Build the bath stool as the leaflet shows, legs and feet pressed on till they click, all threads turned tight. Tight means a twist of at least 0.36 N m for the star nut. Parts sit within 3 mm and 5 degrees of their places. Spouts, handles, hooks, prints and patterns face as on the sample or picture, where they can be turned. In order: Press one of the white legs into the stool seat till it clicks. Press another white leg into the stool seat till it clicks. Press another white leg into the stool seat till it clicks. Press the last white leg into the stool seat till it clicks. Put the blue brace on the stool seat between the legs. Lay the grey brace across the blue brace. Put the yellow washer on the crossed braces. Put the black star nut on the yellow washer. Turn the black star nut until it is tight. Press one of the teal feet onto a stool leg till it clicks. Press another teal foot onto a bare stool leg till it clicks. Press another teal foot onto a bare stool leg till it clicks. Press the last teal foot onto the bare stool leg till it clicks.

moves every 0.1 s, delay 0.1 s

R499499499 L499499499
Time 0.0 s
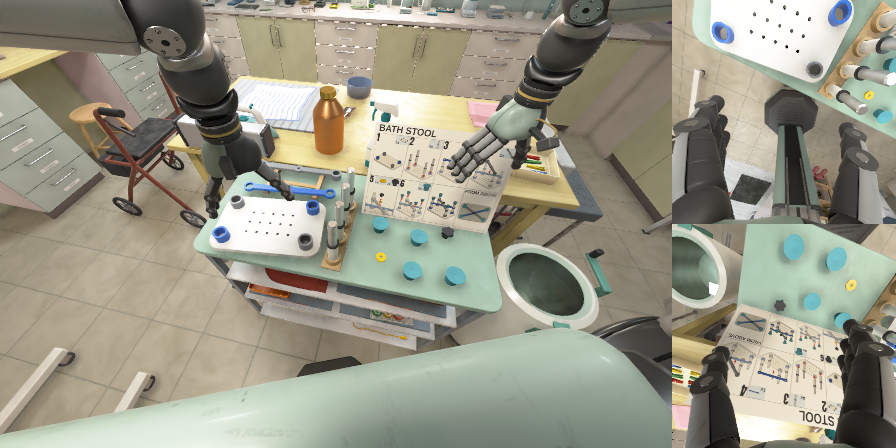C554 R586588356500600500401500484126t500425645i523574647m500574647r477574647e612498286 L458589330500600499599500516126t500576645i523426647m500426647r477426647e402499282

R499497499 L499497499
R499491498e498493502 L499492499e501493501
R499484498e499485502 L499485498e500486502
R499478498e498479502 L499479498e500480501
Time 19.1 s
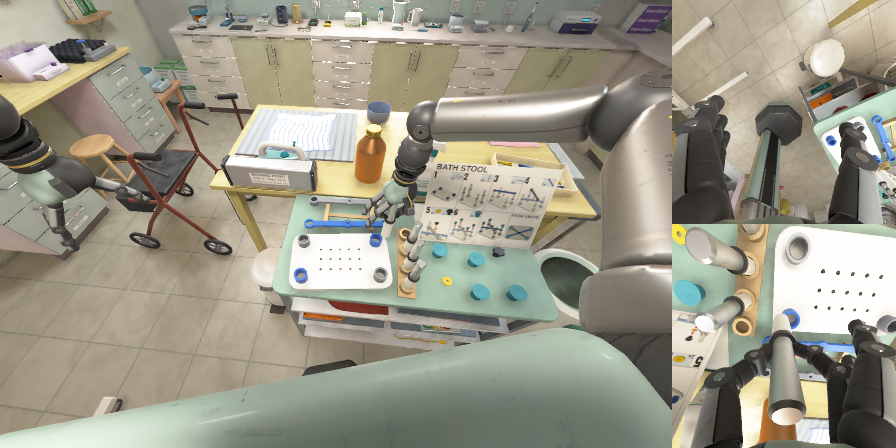C554 R538641362496600500402496478017t500481644i523578645m500515646r477578645e595539323 L377601328500600500564500577126t500576645i523426647m500426647r477426647e368516255

R453500476500485500500e465497514
R453500477500485500500e465499513
R452501476500485501500e462502512
R454502477500485501500e462502510
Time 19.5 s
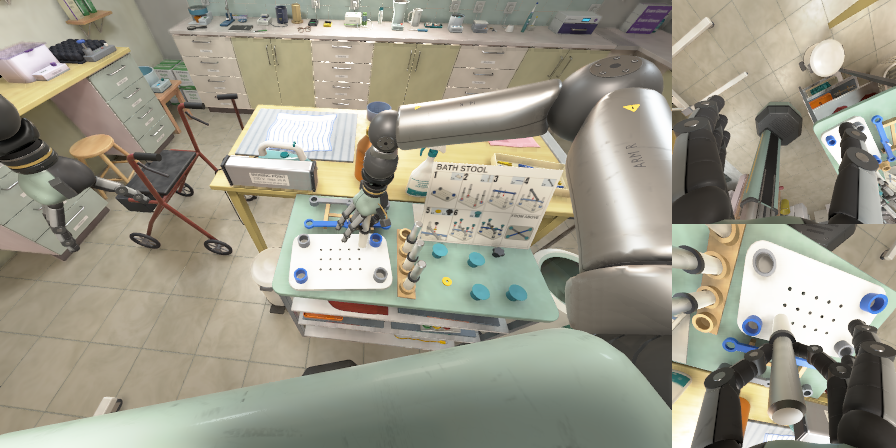C554 R520642353496600499409496459017t500481644i523578645m500515646r477578645e584538327 L377601328500600500564500577126t500576645i523426647m500426647r477426647e368516255

R454503477500485501500e459504509
R454504477500485501500e458505507
R453504477500485500500e455504505
R454504477500485500500e452503502
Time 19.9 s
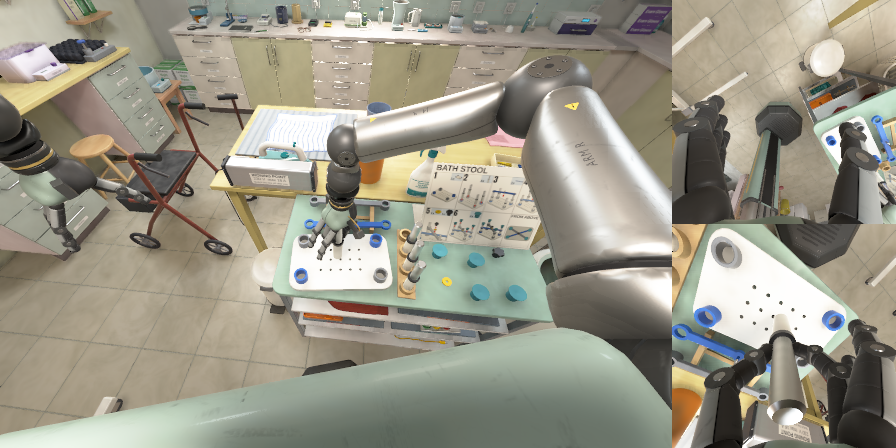C554 R496644342496600498422496437017t500481644i523578645m500515646r477578645e562540331 L377601328500600500564500577126t500576645i523426647m500426647r477426647e368517255

R456503478501486501500
R459504479501487501500
R466504482500489500500
R476503487500492500500
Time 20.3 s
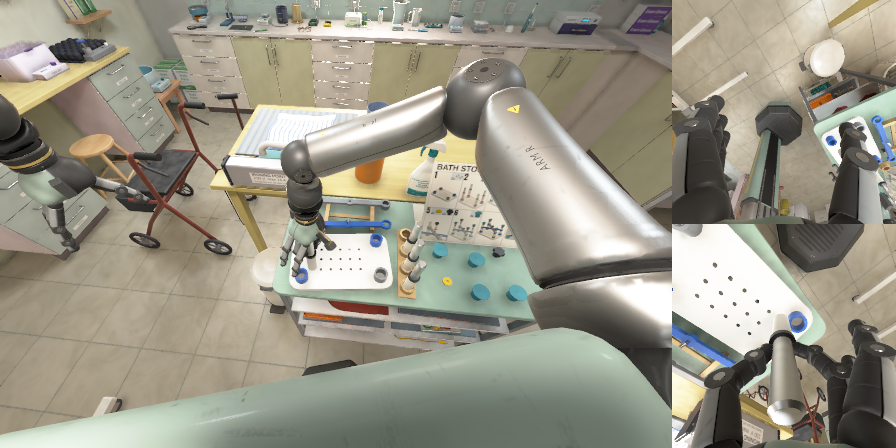C554 R478646333497600498437496422017t500481644i523578645m500515646r477578645e545541330 L377601328500600500564500577126t500576645i523426647m500426647r477426647e369516255

R486503492500495501500
R494501496
hold
hold
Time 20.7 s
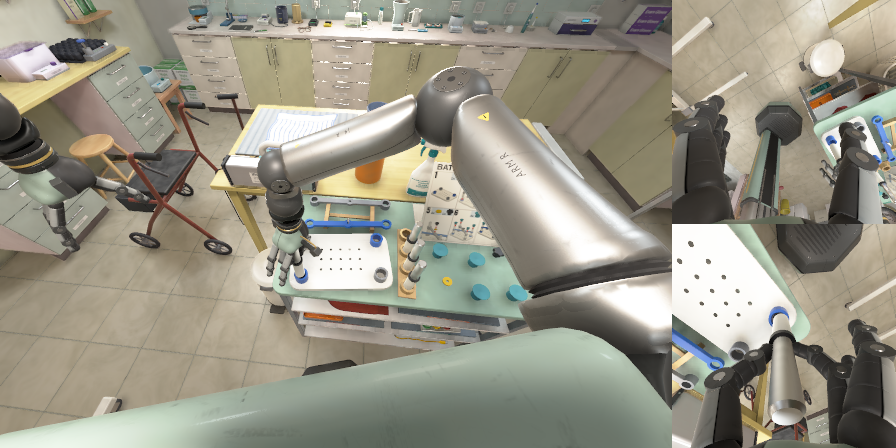C554 R472647330496600497442496419017t500481644i523578645m500515646r477578645e541542330 L377601328500600500564500577126t500576645i523426647m500426647r477426647e369516255

hold
hold
hold
R502499500
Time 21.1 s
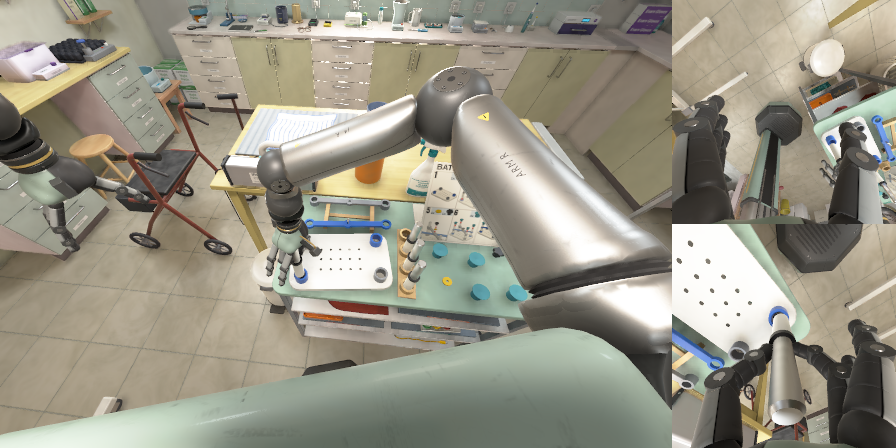C554 R472647330496600497442496419017t500481644i523578645m500515646r477578645e541542330 L377601328500600500564500577126t500576645i523426647m500426647r477426647e369516255

R503499500
hold
hold
hold
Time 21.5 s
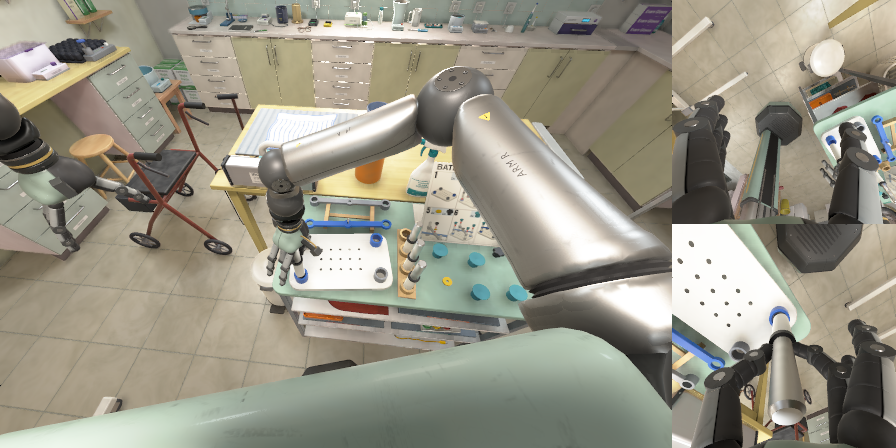C554 R472647331496600497442496419017t500481644i523578645m500515646r477578645e541542330 L377601328500600500564500577126t500576645i523426647m500426647r477426647e369516255

R501501501501500499500
R500503502
R500504501500500499500
R501505500
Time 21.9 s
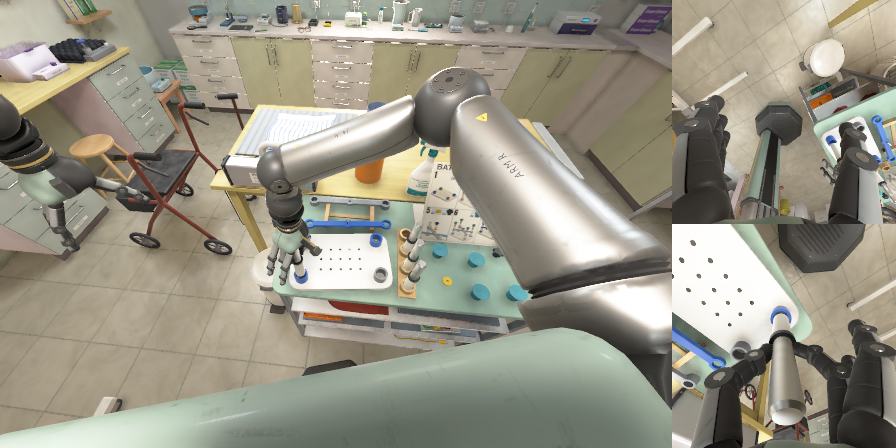C554 R472648332497600498442497419017t500481644i523578645m500515646r477578645e540543330 L377601328500600500564500577126t500576645i523426647m500426647r477426647e369516255

R501505499
R501505498
R501506499
R501508499
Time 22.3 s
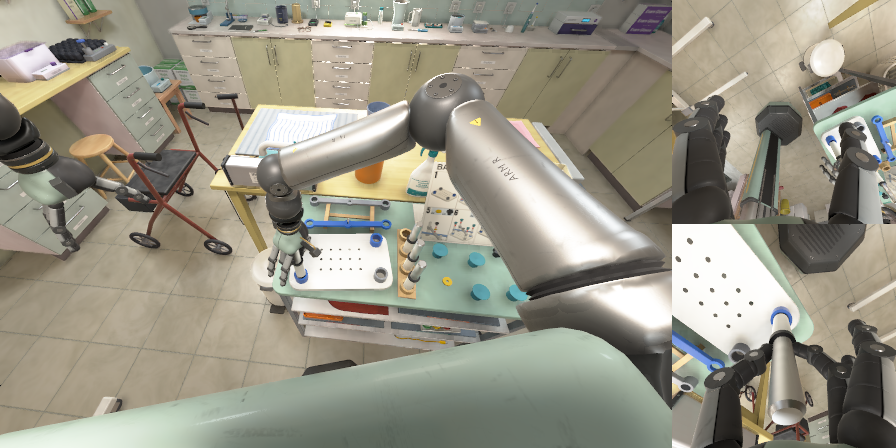C554 R472651332498600498442497419017t500481644i523578645m500515646r477578645e539545330 L377601328500600500564500577126t500576645i523426647m500426647r477426647e369516255

R501511499
R502513499
R502514499
R502512500
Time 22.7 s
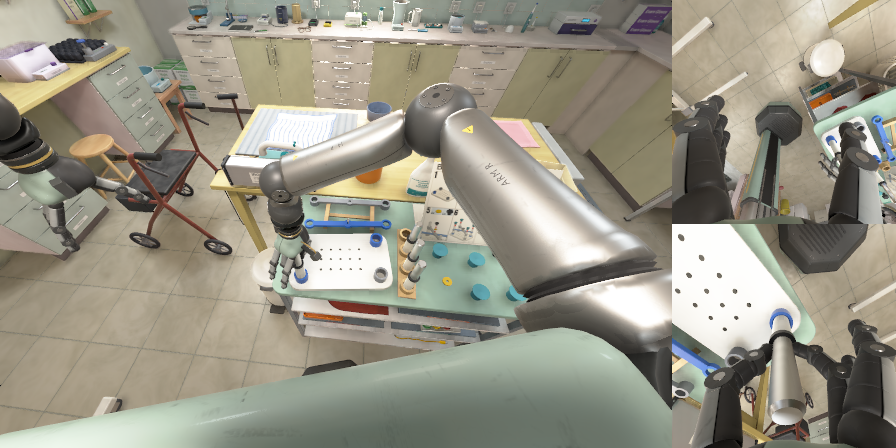C554 R472656332498600498442497419017t500481644i523578645m500515646r477578645e538549330 L377601328500600500564500577126t500576645i523426647m500426647r477426647e369516255

R501511499
R501510499e495506500
R502512498e495507500
R502513499e495508500
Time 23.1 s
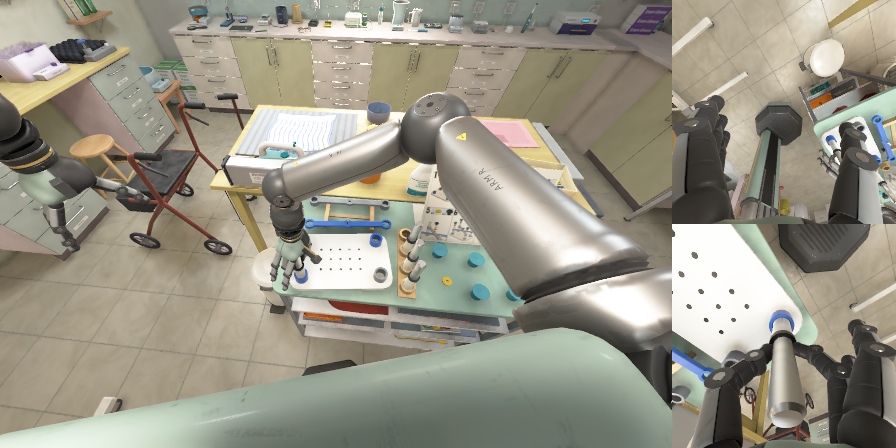C554 R471659333497600498442497419017t500481643i523578645m500516645r477578645e537550330 L377601328500600500564500577126t500576645i523426647m500426647r477426647e368517256

R502513499e496508499
hold
R502507498
R502502498
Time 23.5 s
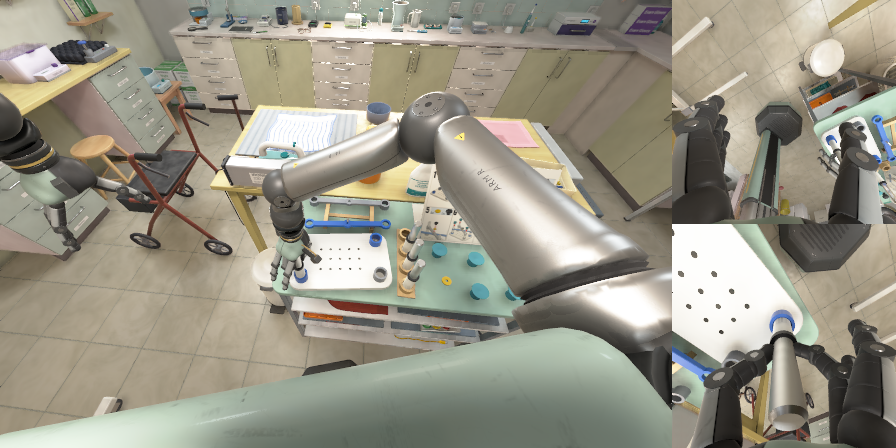C554 R471659333497600498442497419017t500482642i523578645m500516645r477578645e537550331 L377601329500600500564500577126t500576645i523426647m500426647r477426647e368517257

R502499498
R502496498
hold
hold
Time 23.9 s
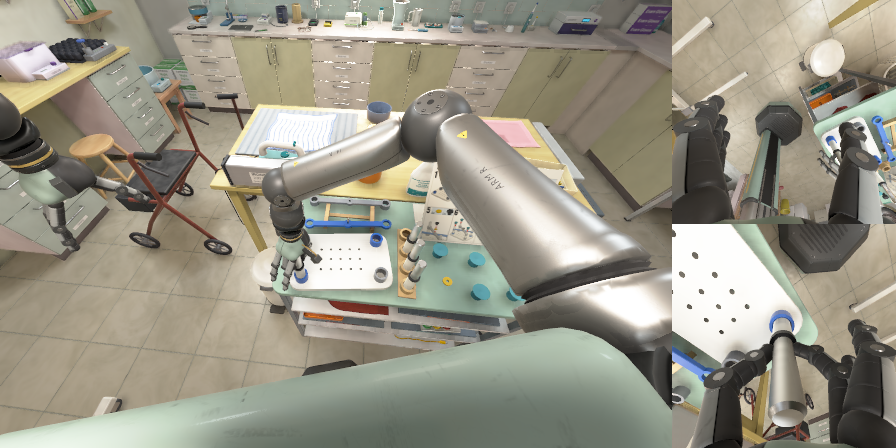C554 R472658332498600498442497419017t500481643i523578645m500516645r477578645e538549329 L377601328500600500564500577126t500576645i523426647m500426647r477426647e369516255

R501498499t500521491m500467483
R501499499t500508498m500488496
Rt500499500m500500501
R501498499m500501500
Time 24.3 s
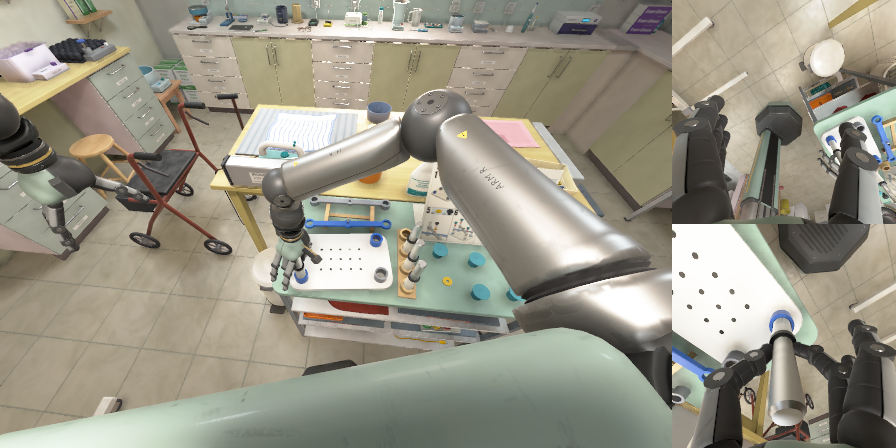C554 R472658332498600498442497419018t500481643i523578645m500516645r477578645e538549330 L377601328500600500564500577126t500576645i523426647m500426647r477426647e369516255

R501488499t500500499
R501476499t500500499m500500499
R501467499t500498499m500502499
R502466499t500492500i500508496m500508499r500508496
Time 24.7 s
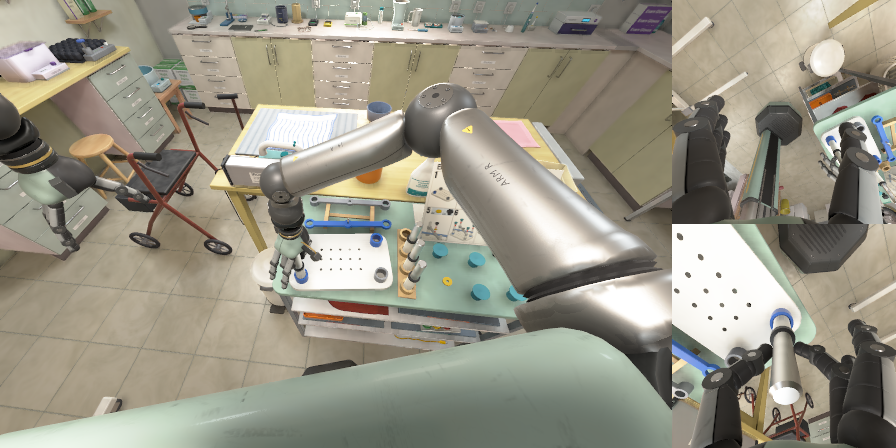C554 R472653332498600498442497419022t500479643i523578645m500519646r477578645e539546330 L377601328500600500564500577126t500576645i523426647m500426647r477426647e369516255

R501467499t500490501i500514492m500511500r500514492
R502469499t500492502i500519488m500508501r500514492e504480498
R507473498t500496501i500513491r500513491e507480498
R514477498500501500500t500499501i500511492r500512491
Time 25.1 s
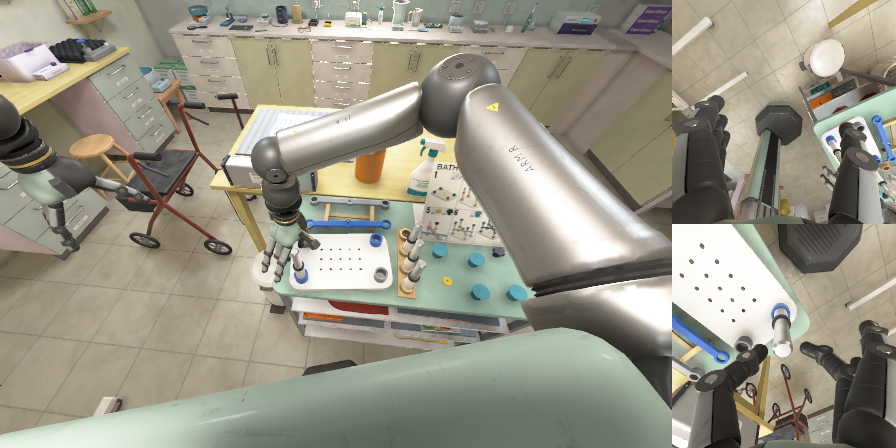C554 R472639332497600498442497419039t500471644i523590639m500527646r477589639e541537329 L377601328500600500564500577126t500576645i523426647m500426647r477426647e369516255

R524481497500503500500i500507494r500510492
R535487496500505500500i500505496
R544492496500506500500
R549494495500506500500
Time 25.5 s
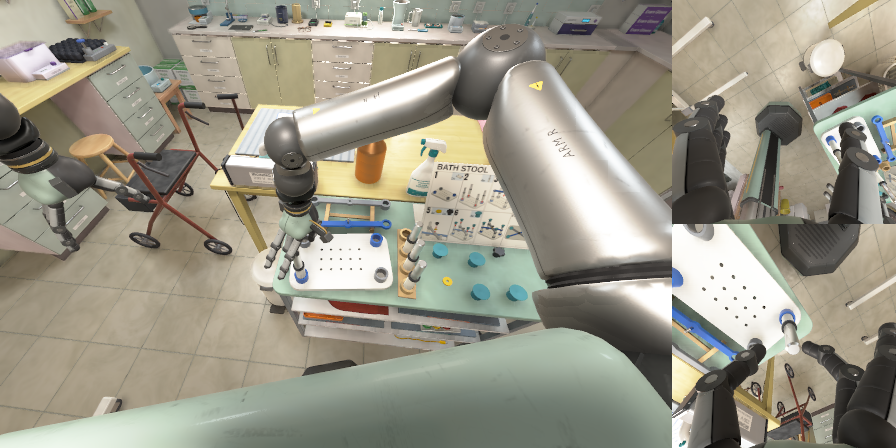C554 R484631330497600499438497422041t500470645i523602630m500529646r477602630e557531330 L377601328500600500564500577126t500576645i523426647m500426647r477426647e369516255

R551497495499506500500e546495496
R552499495499506500500e547496493
R551501495500506500500e547501491
R551502495500506499500
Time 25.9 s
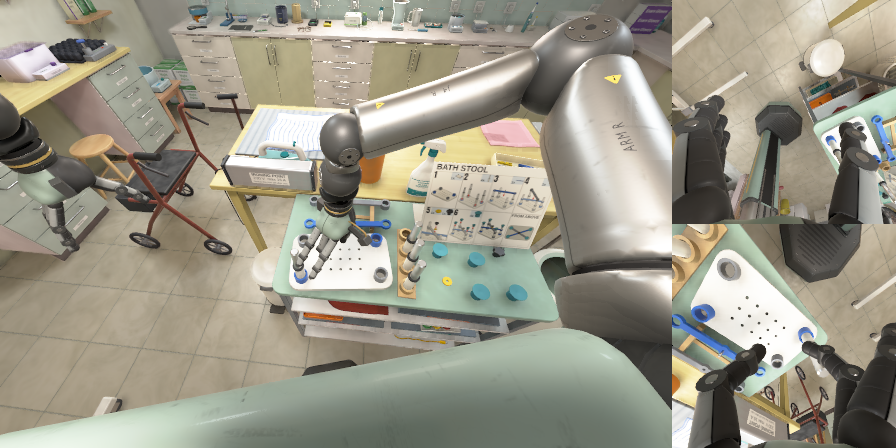C554 R505630329496600498431496428041t500470645i523602629m500529646r477602630e578530327 L377601328500600500564500577126t500576645i523426647m500426647r477426647e368516255

R552503495500507499500
R551504495500507500500
R552505495500507500500
R552505495500506499500e546505476
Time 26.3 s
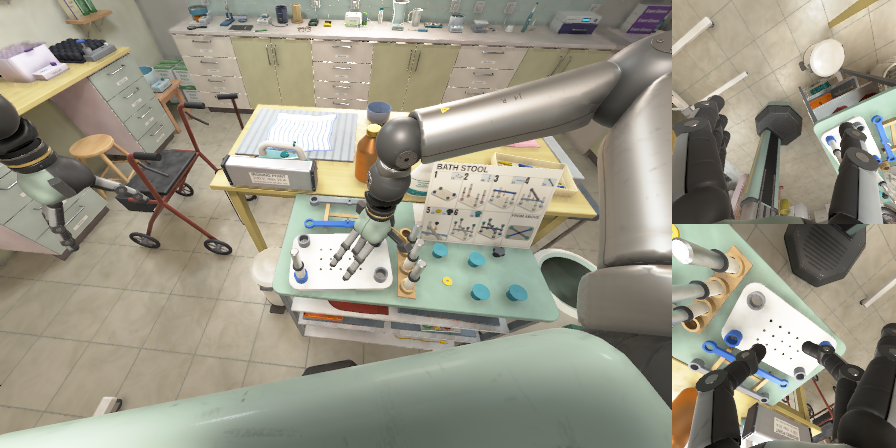C554 R527632327496600499424496435041t500470645i523602629m500529646r477602630e600533319 L377601328500600500564500577126t500576645i523426647m500426647r477426647e368516255

R552505495500506499500e543506473
R549505495500506500500e540509470
R545505495500506500500
R538505496500505500500
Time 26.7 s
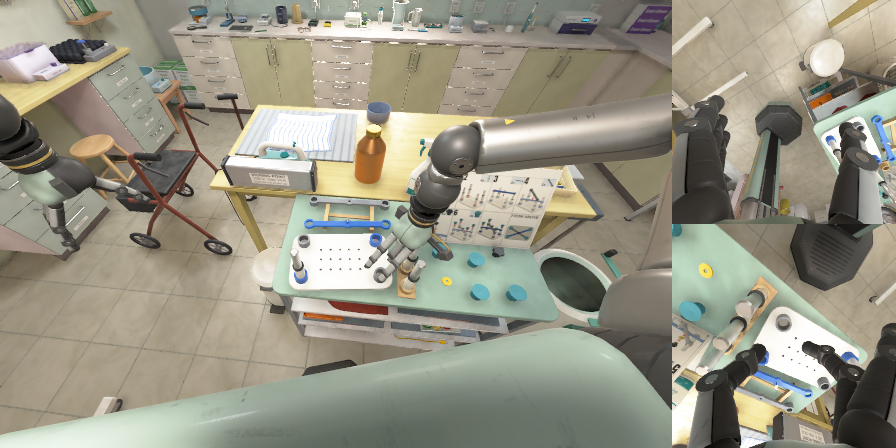C554 R546634326496600499419497442041t500470645i523602629m500529646r477602630e615536309 L377601328500600500564500577126t500576645i523426647m500426647r477426647e368516255

R527504497500503499500
R518504498500502499500
R508502499
hold
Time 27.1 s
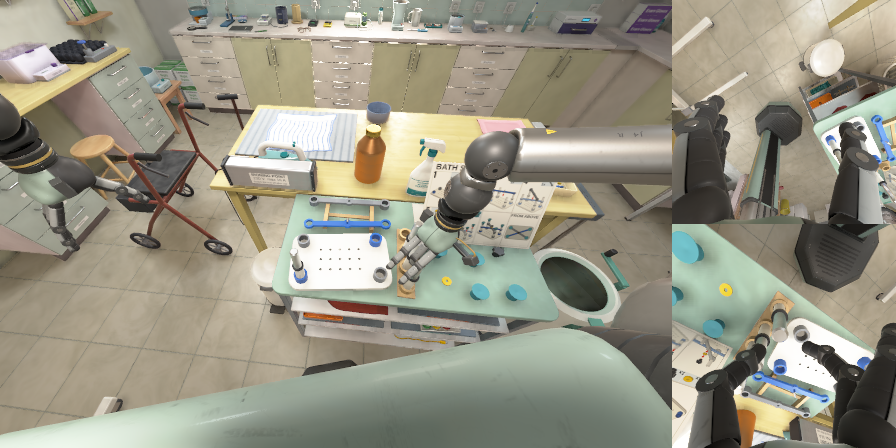C554 R559636325496600499416496446041t500470645i523602629m500529646r477602630e625539300 L377601328500600500564500577126t500576645i523426647m500426647r477426647e368516256

hold
hold
hold
hold
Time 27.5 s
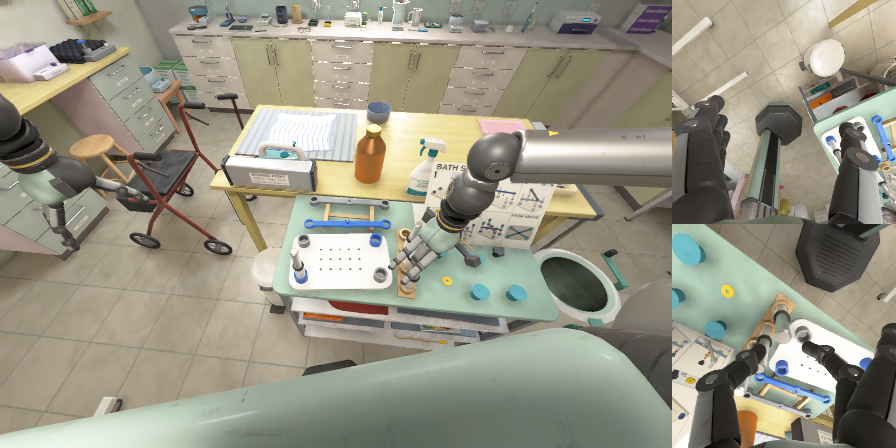C554 R560636325497600499416497446041t500470645i523602629m500529646r477602630e625540299 L377601328500600500564500577126t500576645i523426647m500426647r477426647e368516255

R500505499500501500500
R500512499
R500523499
R500533499499500501500e494511509
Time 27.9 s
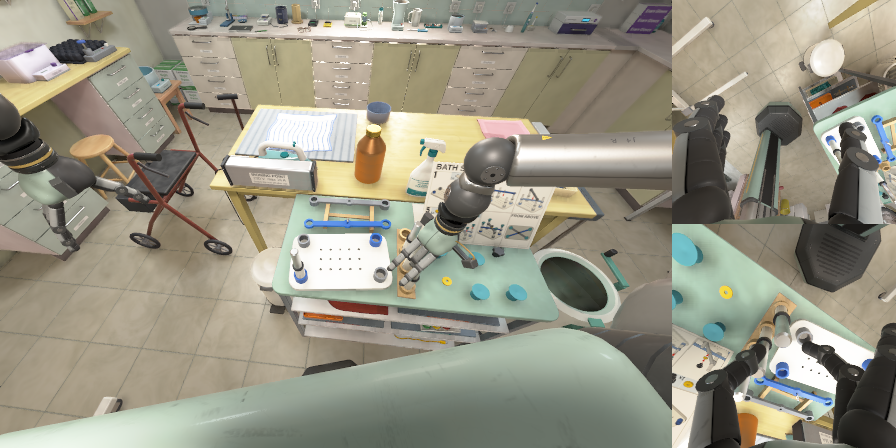C554 R559640325497600499415497447041t500470645i523602629m500529646r477602630e625541300 L377601328500600500564500577126t500576645i523426647m500426647r477426647e368516256

R500538499e493515510
R500537499t500502500m500499500e495522508
R501530498t500505500m500496500e497523505
R501521498e498514503
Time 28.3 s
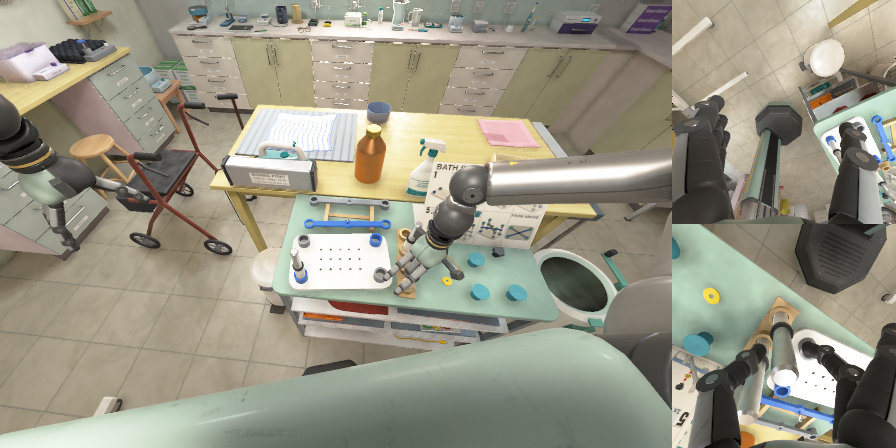C554 R559658324496600497415496447039t500471645i523602629m500528646r477602630e622550304 L377601328500600500564500577126t500576645i523426647m500426647r477426647e368516255

R500511499t500505500m500496500
R500506499t500505500m500496500
Rt500505500m500496500
Rt500505500m500496500
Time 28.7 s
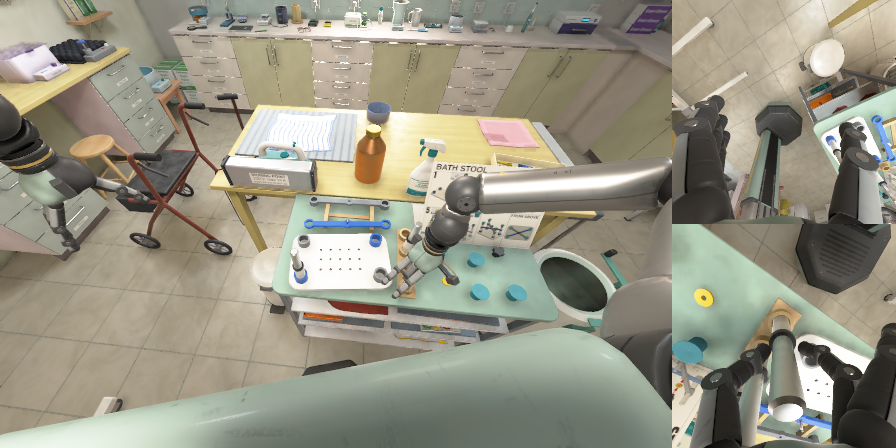C554 R559662325496600498415496447028t500477645i523602629m500523646r477602630e622552305 L377601328500600500564500577126t500576645i523426647m500426647r477426647e368516255

Rt500505500m500496500
Rt500505500m500496500
Rt500505500m500496500
Rt500505498m500492497
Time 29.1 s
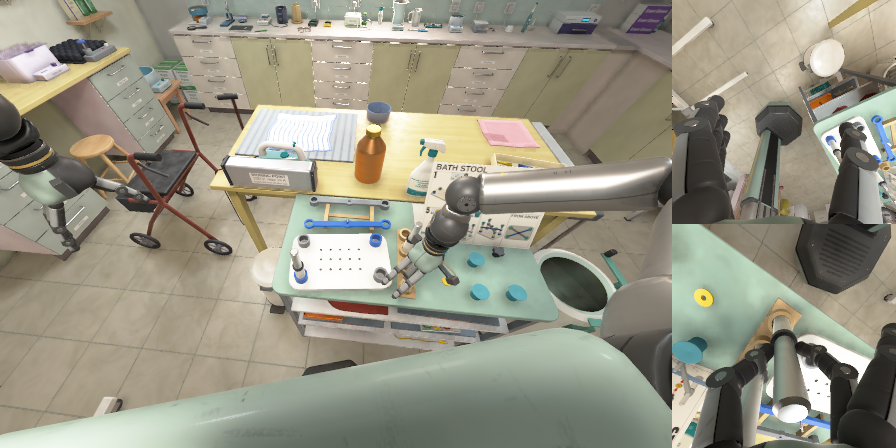C554 R559661325496600498415496447022t500481645i523602629m500520647r477602630e622552305 L377601328500600500564500577126t500576645i523426647m500426647r477426647e368516255

R500494499t500516493i500495504m500475489r500495504
R500489499t500526486i500494505m500461477r500494505
R501483499t500529484i500494505m500458474r500494505
R501479499i500494505m500458474r500494505
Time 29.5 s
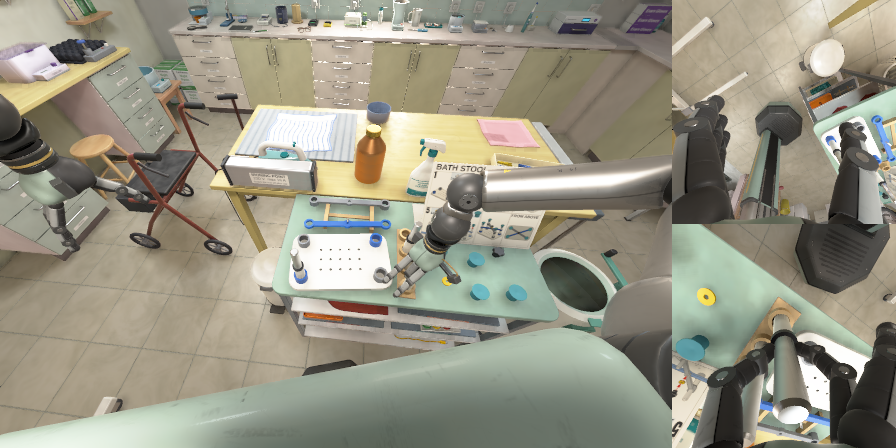C554 R559659324496600498415496447018t500483644i523598633m500518646r477598633e622551304 L377601328500600500564500577126t500576645i523426647m500426647r477426647e368516255

R500480499i500494505r500494505
R500485499i500493505r500493505
R500491499i500493504r500493504
hold
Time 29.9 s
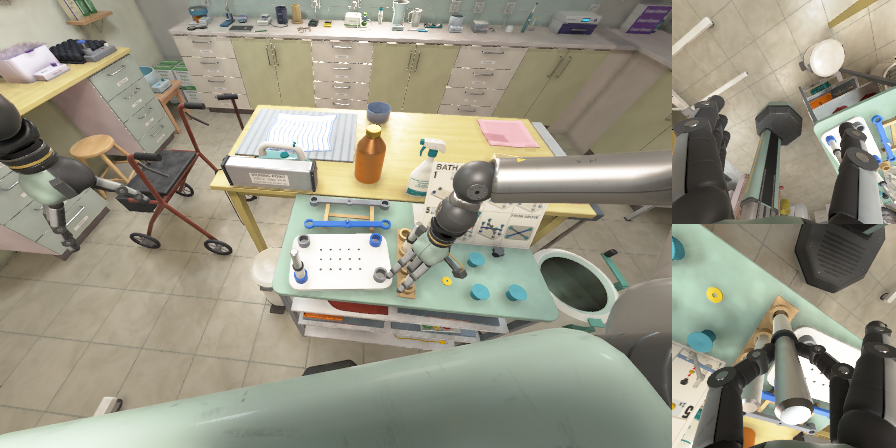C554 R559651325496600498415496447017t500483644i523591639m500518646r477591639e624548302 L377601328500600500564500577126t500576645i523426647m500426647r477426647e368516256

Ri500495503r500495503
Ri500493504r500493504
hold
hold
